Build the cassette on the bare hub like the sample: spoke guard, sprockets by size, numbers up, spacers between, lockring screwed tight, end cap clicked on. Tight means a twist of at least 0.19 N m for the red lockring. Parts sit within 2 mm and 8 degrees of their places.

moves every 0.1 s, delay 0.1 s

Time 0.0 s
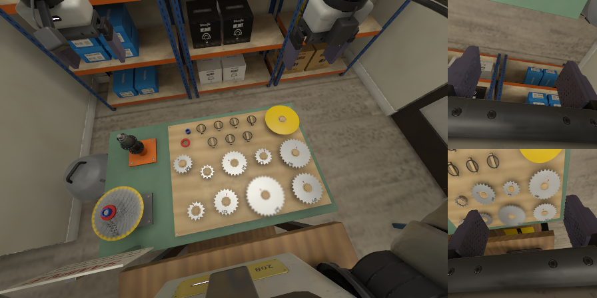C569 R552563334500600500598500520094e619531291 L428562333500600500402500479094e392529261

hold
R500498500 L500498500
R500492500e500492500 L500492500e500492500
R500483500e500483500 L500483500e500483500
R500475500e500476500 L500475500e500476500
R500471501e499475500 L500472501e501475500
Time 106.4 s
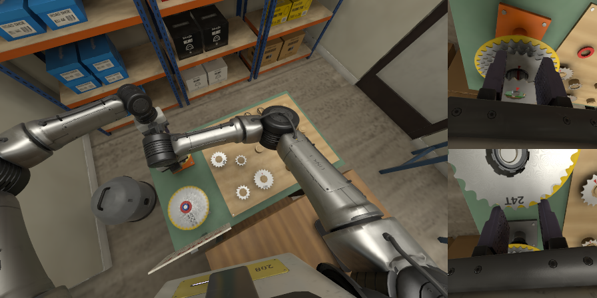C569 R458635292492599514584499554038e540595306 L440635319509599486584500554038e385569264

hold
hold
R499500504 L504502498499501500500
R499502504501501501500 L505503498
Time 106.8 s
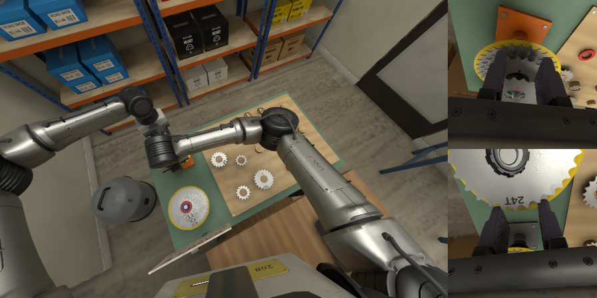C569 R458636292492599514584500554038e540595306 L440636318509599486584500554038e386569264

R500503504 L505504498
R499503504 L504505497499501499500
R498503503 L503505497
R498503503 L502505497
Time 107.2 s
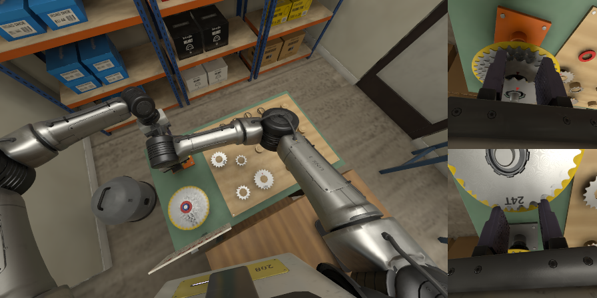C569 R458637292492599514585500553038e541596306 L441637319509599486585500553038e386570265

R499502504
R499501504 L503502497
hold
hold
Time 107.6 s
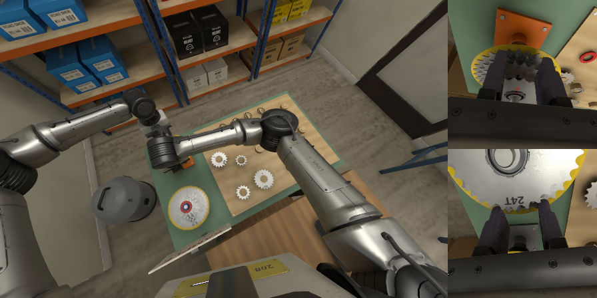C569 R458638292492599514585500553038e541597306 L441638319509599486585500553038e386571265

R499505504 L503506497
R499510504 L503511497
R499508504 L503510497
R499502503
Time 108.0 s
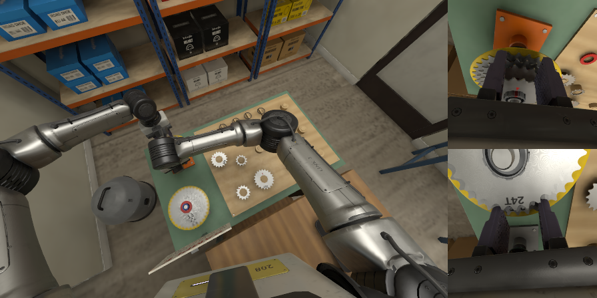C569 R458640292492599514585500553038e541598305 L441640319509599486585500553038e387572265

R500499502 L501501499
R501499499 L500500502
R503499497 L499500504
R503500496 L498499505
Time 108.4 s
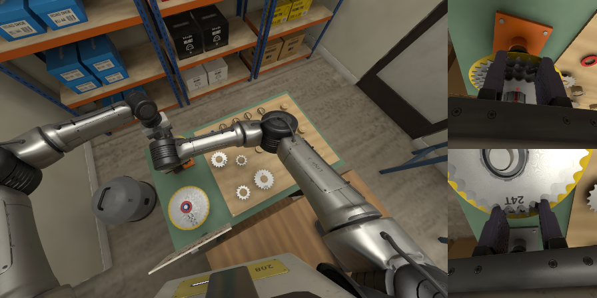C569 R458641292491599514585500553037e541598305 L441641319509598485585500553037e387573265

R502500497
R501500498 L499500501
L499500500
hold
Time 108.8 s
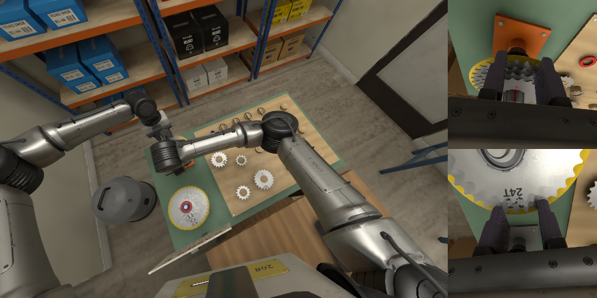C569 R459641290491598515585500553037e542599305 L440641320509598485585500553037e388573266

R500498500 L500498500
R500490500 L500491500
R500481500 L500482500
R500471501 L500473501
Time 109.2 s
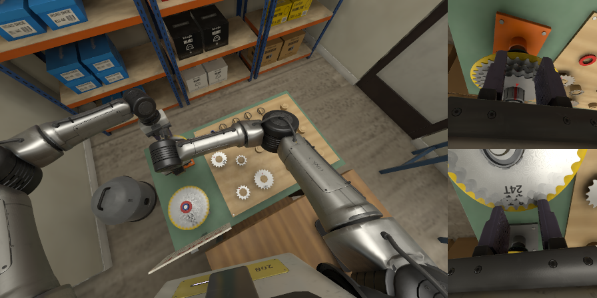C569 R459638290491598515585500553037e542598305 L440639320509598485585500553037e387572265

R503468504500500500503 L497470499e496481498
R516481514e516488508 L487474492e488483489
R529498526499501499505e533494509 L474480484
R538509533498501499500e543499507 L464488477
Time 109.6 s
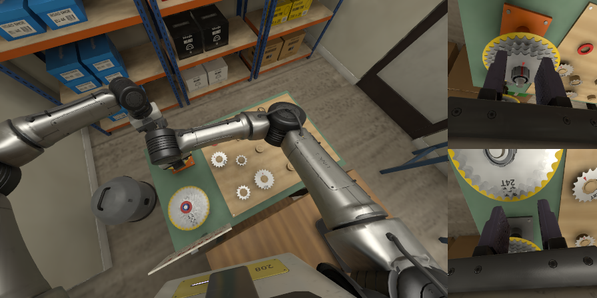C569 R463629294491598515585500553038e544593308 L437628318509598485585500553037e385566263

R540514534497502499503e544503505 L459494474
R540515535 L456496473
R540515535498501499500 L456496473
R540514535498501498500 L456496473
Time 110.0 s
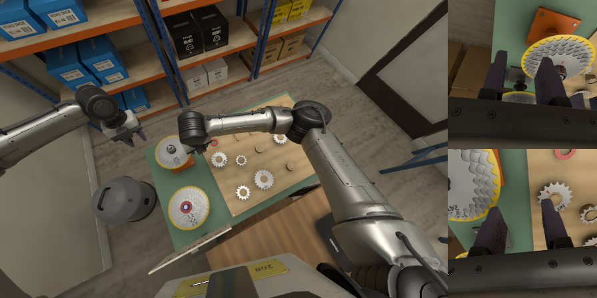C569 R479634309492599512586501551045e562593310 L420625308509598485585500553037e373564249

R540514535498502498505 L457496473
R540515536 L458496474e482496461
R540515535498501499500 L461496476
R540515535498501499500 L469497481
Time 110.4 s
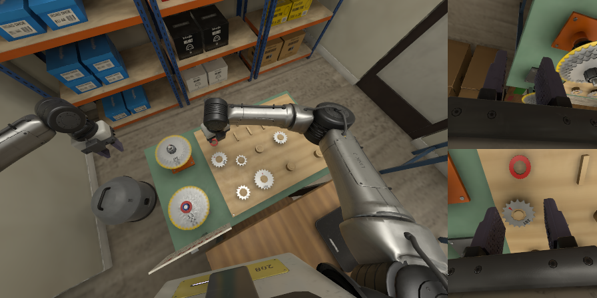C569 R495640323495599509587500550050e577594310 L403623297510598485585500553037e364563233

R540514535498502499504 L478498487
R540514536499502499500e524497495 L489499494
R540514536499502499500e521496496 L496500498
R540514536498501499500
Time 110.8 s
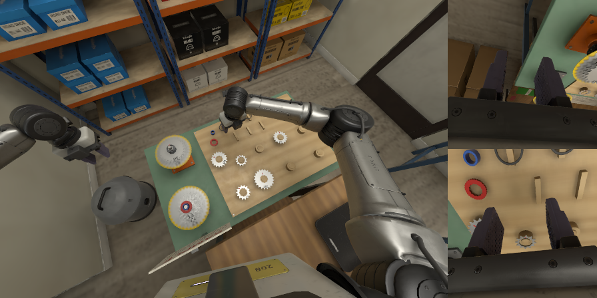C569 R511646338496600506588500548054e589594307 L395623292510598485585500553037e361563224

R540514535498501499505
R540514535498501499500
R540515535499502498500
R540515535499502499500
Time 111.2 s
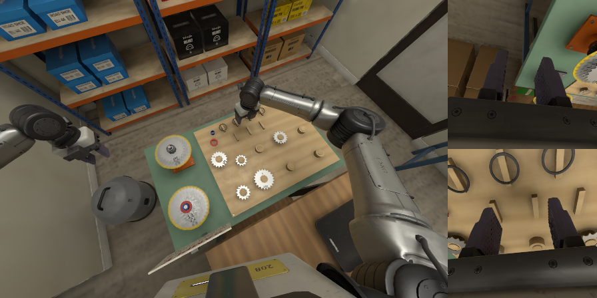C569 R528652353498600503589501546059e595593306 L395622292509598485585500553037e361563224

R539514535499501499504
R538513534498501499500
R535512532e493498503
R528511525499501499500
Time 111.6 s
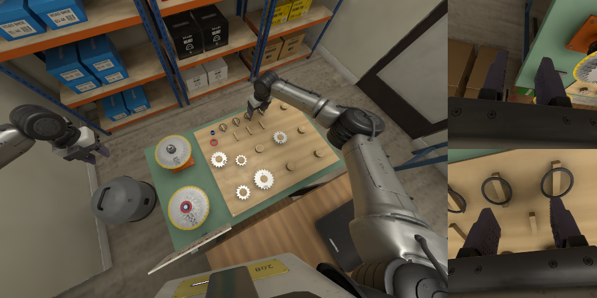C569 R544658367499600501590501544063e596594305 L395622292509598485585500553037e361563224

R521507519
R511504510
hold
hold
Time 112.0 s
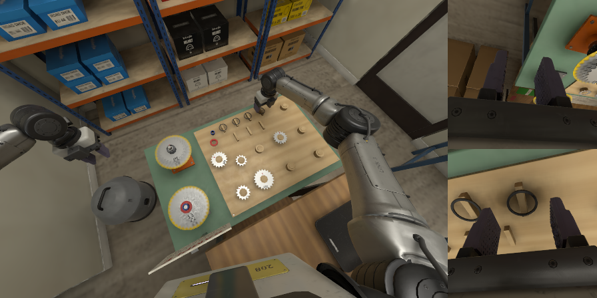C569 R551661374500600500590500544063e593594306 L395623292509598485585500553037e361563224

hold
R500507499
R500515499
R500519498
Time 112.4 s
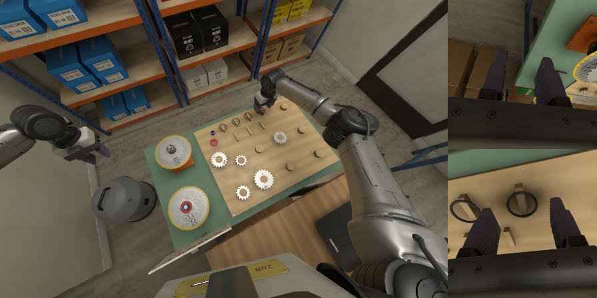C569 R551662373500600500590500544063e593595306 L395623292509598485585500553037e361563224

R499515499500501500500
R500509500
hold
R500500500
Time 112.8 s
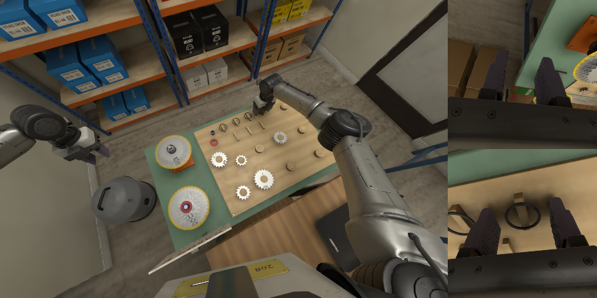C569 R551668373500600500590500543063e590598305 L395623292509598485585500553037e361563224

R500500500500500500470
R500500500
hold
hold
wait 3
